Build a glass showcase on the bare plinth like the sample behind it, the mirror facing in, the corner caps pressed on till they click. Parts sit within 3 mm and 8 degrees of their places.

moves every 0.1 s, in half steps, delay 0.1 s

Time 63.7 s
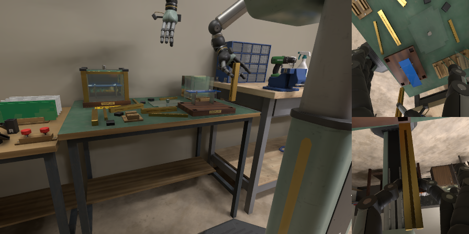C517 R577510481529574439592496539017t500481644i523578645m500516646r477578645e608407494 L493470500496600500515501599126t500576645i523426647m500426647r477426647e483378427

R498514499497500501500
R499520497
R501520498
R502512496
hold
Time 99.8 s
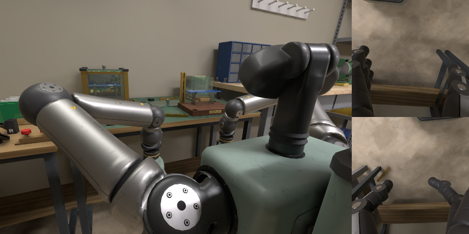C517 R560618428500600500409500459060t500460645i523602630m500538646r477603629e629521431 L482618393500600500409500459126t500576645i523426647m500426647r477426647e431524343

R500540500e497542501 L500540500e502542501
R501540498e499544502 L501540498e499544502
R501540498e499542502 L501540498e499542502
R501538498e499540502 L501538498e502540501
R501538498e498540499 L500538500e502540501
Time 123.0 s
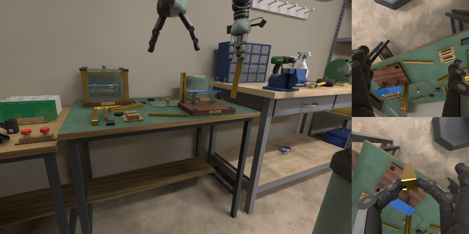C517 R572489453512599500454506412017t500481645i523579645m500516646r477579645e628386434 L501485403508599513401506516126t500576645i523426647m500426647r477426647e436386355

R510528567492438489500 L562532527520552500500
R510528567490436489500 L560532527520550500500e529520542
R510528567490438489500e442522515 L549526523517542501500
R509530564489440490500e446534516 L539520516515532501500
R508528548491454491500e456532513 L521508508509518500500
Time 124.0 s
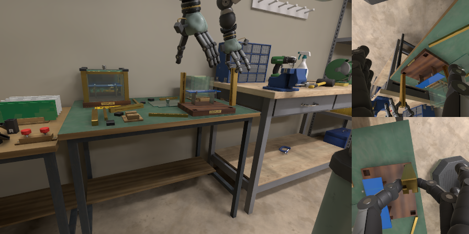C517 R576503479526597501530493405017t500481645i523579645m500516646r477578645e607394440 L519495412517595525422498562126t500576645i523426647m500426647r477426647e445393368

hold
R501498498
hold
hold
hold
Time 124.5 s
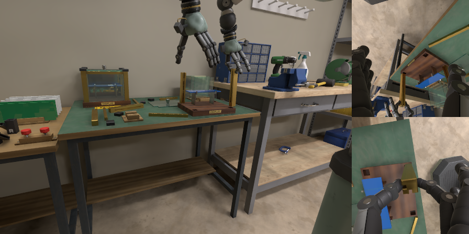C517 R576504479526597502531493405017t500481645i523579645m500516646r477578645e608395440 L519495412517595524422498562126t500576645i523426647m500426647r477426647e445393368

hold
hold
R500496496 L498498499
hold
L499498497
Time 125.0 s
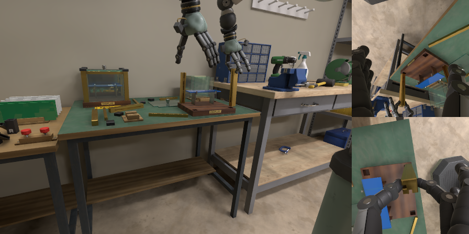C517 R576504479526597502531493405017t500481645i523579645m500516646r477578645e608395440 L519495412517595524422498562126t500576645i523426647m500426647r477426647e445393368

hold
hold
R498500499500502500500
R495502502
R494502504
R495502502
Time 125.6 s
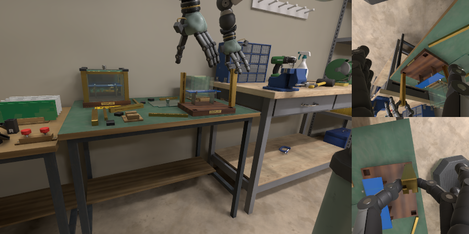C517 R575504480526597501530493405017t500481645i523579645m500516646r477578645e608396440 L519495412517595524422498562126t500576645i523426647m500426647r477426647e445393368

R496502500500502500500
R496502498
R499504497
R499506497
R499508497
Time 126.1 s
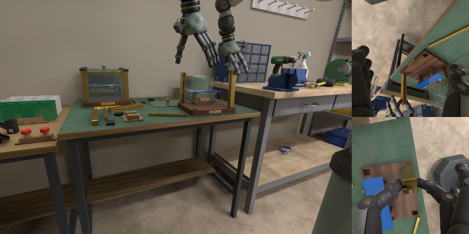C517 R574506480526597501529493405017t500481645i523579645m500516646r477578645e606397441 L519495412517595524422498562126t500576645i523426647m500426647r477426647e445393368

R499508497
R501504498
hold
hold
R504498495501500503500
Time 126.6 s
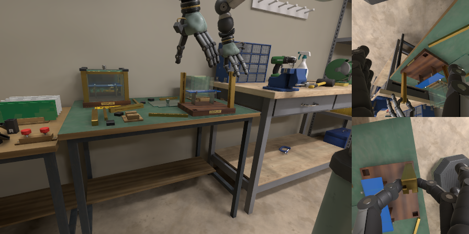C517 R574508481526597501529493405017t500481645i523579645m500516646r477578645e606398441 L519495412517595524422498562126t500576645i523426647m500426647r477426647e445393368

R507500494502500505500e521510503
R510500494501500507500e531514504
R510502494501500507500e530514503
R506504496501498507500e519512502
R504510495
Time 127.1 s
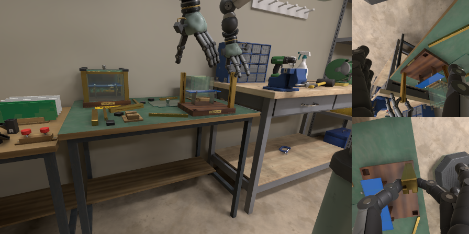C517 R576509480520598502530496405017t500481645i523579645m500516646r477578645e613400441 L519495412517595524422498562126t500576645i523426647m500426647r477426647e445392368

R504514497501500503500
R502518496
R500512496
hold
hold
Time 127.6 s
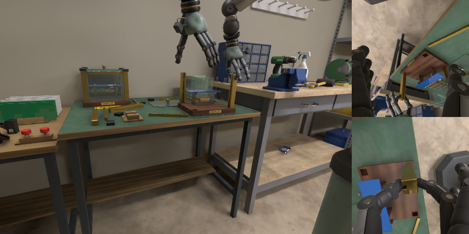C517 R577512480519598502530497405017t500481644i523579645m500516646r477578645e615402442 L519494412517595525422498562126t500576645i523426647m500426647r477426647e445392368

hold
Li500499499r500498499
Li500491496r500491496
Li500481490r500486493
Li500481489r500482490
Li500483488r500486492
Li500488491r500487491
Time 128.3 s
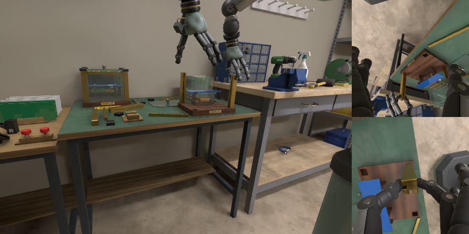C517 R577512480519598502530497405017t500481644i523579645m500516646r477578645e615402442 L519495412517595524422498562126t500576645i523410639m500426647r477413640e445393368

Li500491493r500489492
hold
hold
Rt500511496m500484494 L501496498t500496500m500504500
R501502498t500501500m500499500 Lt500493500m500507500
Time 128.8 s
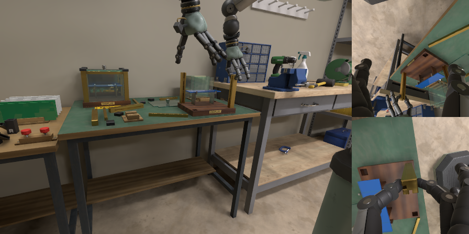C517 R577512480519598502530497405017t500481644i523579645m500516646r477578645e615402442 L519494412517595524422498562126t500576645i523397629m500426647r477399630e445393368

R501500498t500499500m500501500 L499496497t500490499m500510499
Rt500499500 Lt500490499m500510499
Rt500499500 L501498498t500491499m500510499
Rt500499500m500500499 Lt500492500m500510500
Rt500495500i500502499m500504500r500502499 Lt500493500m500510500
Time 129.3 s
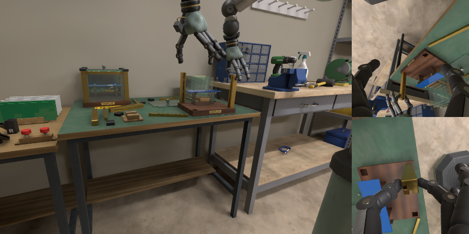C517 R577512480519598502530496405022t500479645i523579645m500518647r477578645e615402442 L519494412517595524422498562103t500562645i523397629m500441646r477399631e445392368

R499492497t500491500i500512493m500509500r500513493 Lt500494500m500511500
R500474496i500516491r500516491 Lt500493500m500512500
R500454496t500496500i500516490m500505500r500515491 Lt500493500m500512500
R500446496t500499500i500513491m500501500r500511492 Lt500492499m500512500
R500450496t500501500i500509493r500508493 Lt500491500m500512500
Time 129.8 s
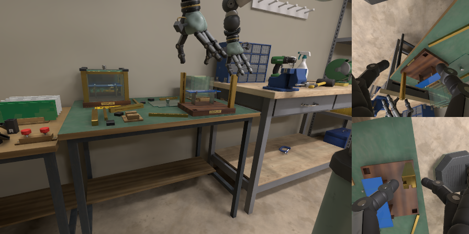C517 R577506480519598502530497405038t500471645i523595635m500526647r477595636e616400441 L519494412517595524422498562078t500553645i523397629m500458647r477399631e445392368

R502470496r500504496 Lt500491500m500512500
R501490498r500504496 Lt500491500m500512500
Rr500502498 Lt500491500m500505500
Ri500501499 Lt500491500m500505500
Lt500490500
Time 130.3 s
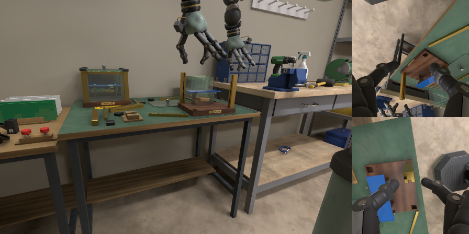C517 R577501480519598502530496405037t500472645i523602630m500526647r477596634e617396440 L519494412517595524422498562053t500543645i523397629m500472647r477399631e445392368

Rr500504497 Lt500489500
Rr500505496 Lt500495500
Lt500494499i500501501m500510498r500500499
Rr500504496 Lt500498500i500501500m500501500r500498498 B502499500
Rr500504497 Lt500495500i500501500m500499500r500498498 B509497500
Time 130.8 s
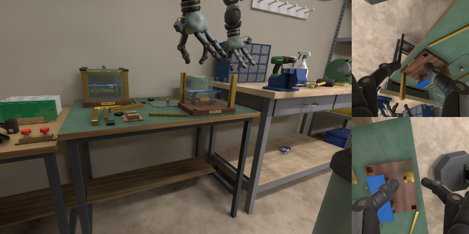C517 R577501480519598502530496405037t500472645i523602629m500526647r477599632e617396440 L519494412517595524422498562035t500531645i523397629m500479646r477400632e445392368

Lt500496500i500499499r500496496 B519493500
B530488500
B538485500
Lm500499500 B543483499
B546482499
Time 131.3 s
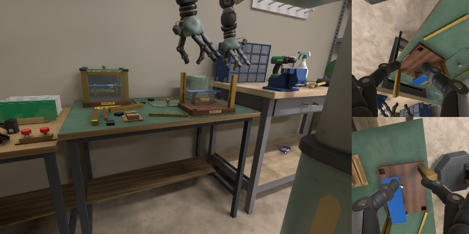C517 R576501495519598502530496405037t500472645i523603629m500526647r477602629e616396453 L518494427517595524422498562034t500527645i523397628m500476646r477401632e444393381

B544483500
B541484500
B535486499
B527489499
B517493500
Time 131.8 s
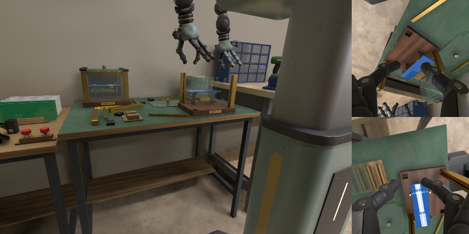C517 R576501519519598502530496405037t500472645i523602629m500526647r477602629e616396478 L517494452517596524422498562034t500527645i523397629m500475646r477401632e443392406

hold
hold
hold
hold
hold
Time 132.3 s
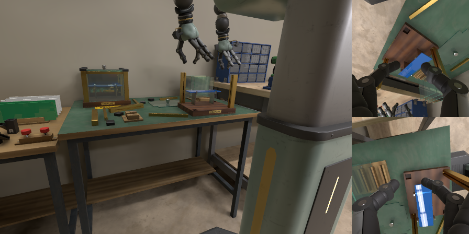C517 R575500521519598502530497405037t500472645i523602629m500526647r477602629e616396482 L517494453517595525422498562034t500527645i523397629m500475646r477401632e443392411

hold
hold
hold
hold
hold
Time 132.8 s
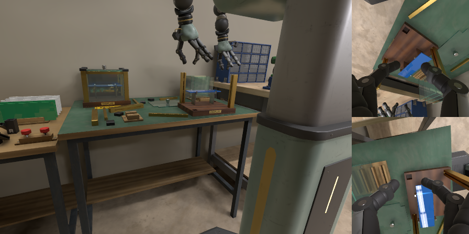C517 R575501522519598502530496405037t500472645i523602629m500526647r477602629e616396482 L517494454517595524422498562034t500527645i523397629m500475646r477401632e443392411

R486502491496484505500t500498500m500502500 L470512497502514505500
R472510484489468508500t500495500m500505500 L438526499502530510500
R457514478486456511500t500492500m500509500 L414534499501542512500
R450514474486448515500t500489500m500511500 L404538497502548514500e461516461
R449514472485444517500t500488500m500512500e497522505 L398542496501552516500e464514463
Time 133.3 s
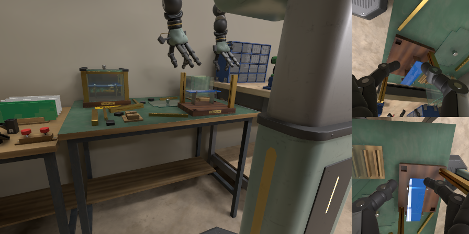C517 R569503519512599498554492416047t500467645i523602629m500532647r477602629e615397483 L503500454516596521440492579034t500527645i523397629m500475646r477401632e437395405

R453514473487444518500t500487500m500512500 L400540497501554516500e463526462
R455516474488446521500t500487500m500512500e497528507 L403540498502552514500e461540461
R454516476490446522500t500487500m500512500e499532506 L402542498502552514500e461548461
R461512479494456517500t500487500m500512500 L400542497500554513500e468552465
R470508484496466514500t500487500m500512500 L400540497500554513500e476544471
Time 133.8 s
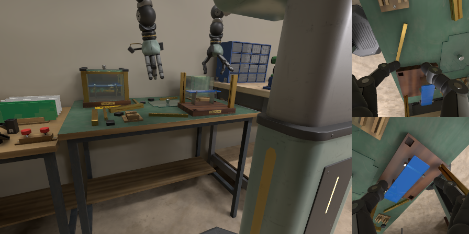C517 R555508512498599490589497455082t500450645i523602629m500550647r477602629e615403484 L475512454512598515486486598034t500527645i523397629m500475646r477401632e426403394

R484504488498480508500t500487500m500512500 L397540498500554513500e485526480
R496500494t500487500m500511500 L402540498498552513500e489528486
Rt500489500m500511500 L401540499498554513500e493532492
Rt500491500m500511499 L402542498499554511500e492536489
Rt500491499 L403540498498552510500e496532498
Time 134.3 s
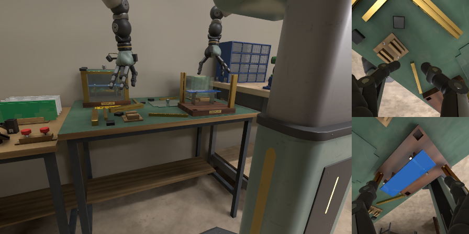C517 R552509510494599488594501466115t500433645i523602629m500566647r477602629e614404484 L450522454507599509532489594034t500527645i523397629m500475646r477401632e421412387

Rm500504500 L400540497498554510500e500532504
L402538500498554510500e504526515
Rt500498500 L402542498496554509500e509532524
L403542498495554506500e514536531
L411540500495550506500
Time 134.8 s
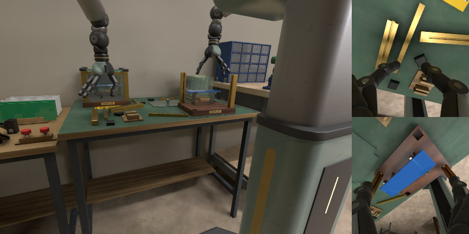C517 R552509510494599488594501466126t500425645i523602629m500574647r477602629e614404484 L422534454503600504575495566034t500527645i523397629m500475646r477401632e421421388

L428538499497540505500
L454534498498528504500
L479520497
L496504498501504503500
hold
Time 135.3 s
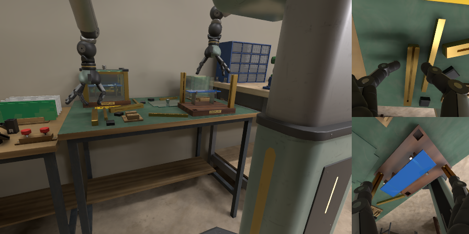C517 R552509510494599488594501466126t500424645i523602629m500574647r477602629e614404484 L405544454501600500592499540034t500527645i523397629m500475646r477401632e425427395

hold
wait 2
R503500499 L503498499
R504500500 L504498500
hold
hold
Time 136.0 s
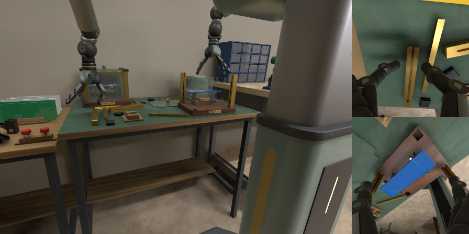C517 R552509510495599488594501466126t500424645i523602629m500574647r477602629e614404484 L406544454500600500592500540034t500527645i523397629m500475646r477401632e425427395

hold
L502508505
L503518512
L504516511
L502508505
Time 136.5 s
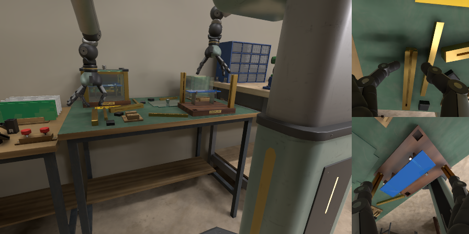C517 R552509510494599488594501466126t500424645i523602629m500574647r477602629e614404484 L406547456500600500592500540034t500527645i523397629m500475646r477401632e426429397

L502514501
L502524496
L502526496
L503524499
R501500498 L501514498
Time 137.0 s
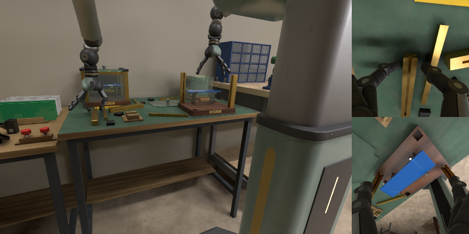C517 R552509510494599488594501466126t500424645i523602629m500574647r477602629e614404484 L406553456500600500592500540034t500527645i523397629m500475646r477401632e428433399

hold
hold
hold
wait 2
L503498499t500496500m500503500r500497497
L503500499t500495500m500504500
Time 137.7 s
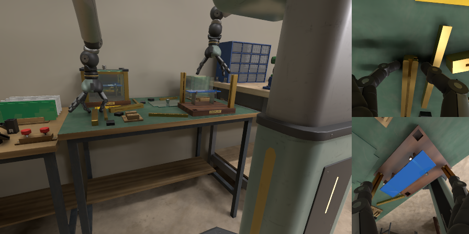C517 R552509510494599488594501466126t500424645i523602629m500574647r477602629e614404484 L406554456500600500592500540034t500527645i523397629m500475646r477401632e429435399

Lt500495500m500504500
Lt500495500m500504500
Lt500495500m500504500
Lt500495500m500504500
Lt500495500m500505500
